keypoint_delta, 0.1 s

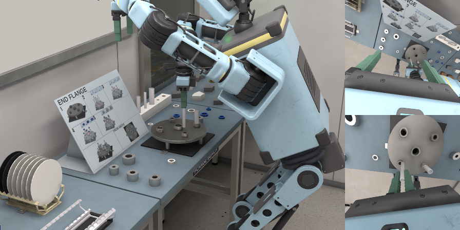R 41 723 1906, 0 100 0, 11 0 99, 11. L -174 427 1832, 0 100 0, 26 0 97, 110. Base. Camera 908, 0 37 93, 100 1 0

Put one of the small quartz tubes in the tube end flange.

R503502488500500504499500496 L500500501 B500500500
